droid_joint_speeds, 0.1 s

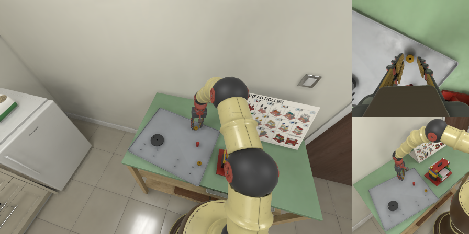R joints 0 39 32 71 0 38 2, 691 1 45, 0 0 -100, -5 -100 0, 41. Torso joints 349. Base. Camera 56 187 974, 61 -4 -79, -6 -100 0

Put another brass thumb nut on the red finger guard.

[0.00, 0.06, 0.02, -0.02, 0.00, -0.06, 0.01, 0.99, 0.000, 0.000, 0.000, 0.00]
